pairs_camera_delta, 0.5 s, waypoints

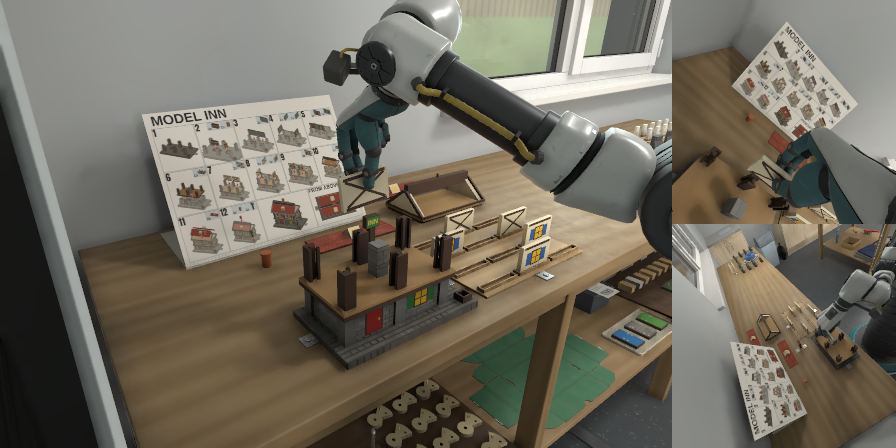R 41 -67 643, 10 89 44, -56 -32 77, 4, tips 15 38 125, 23 57 126, 6 56 126, -10 43 57, -22 41 52. Base. Camera 400, -2 -92 -40

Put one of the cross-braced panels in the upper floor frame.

position x=-42 y=+39 z=-5 rotation rx=+0.3 ry=-0.1 rz=+0.0 grip=-3 thumb thumb_x=+1 thumb_y=+10 thumb_z=-3 index index_x=-1 index_y=-5 index_z=-2 middle middle_x=+0 middle_y=-6 middle_z=-3 ring ring_x=+0 ring_y=+1 ring_z=+0 little little_x=+1 little_y=-1 little_z=+1 | base forward=+1 left=+0 turn_left=+0.0
